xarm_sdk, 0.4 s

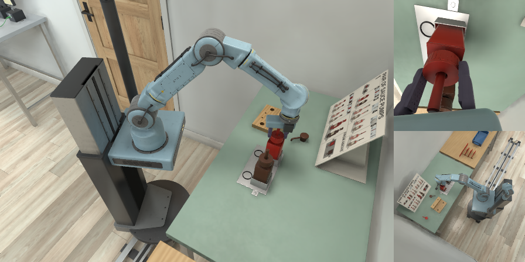R 630 -27 155, 0 0 -100, 100 0 0, 48. Base. Camera 434 -776 925, -14 68 -72, 99 15 -4
arm.set_servo_cartesian([629.6, -27.2, 154.7, 180.0, -0.1, 89.8])
arm.set_gripper_position(565)
base.move(0.0, 0.0, 0.0)

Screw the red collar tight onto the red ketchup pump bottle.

arm.set_servo_cartesian([621.4, -45.1, 147.9, 180.1, -0.2, 39.9])
arm.set_gripper_position(452)
base.move(-0.1, 0.0, 0.0)
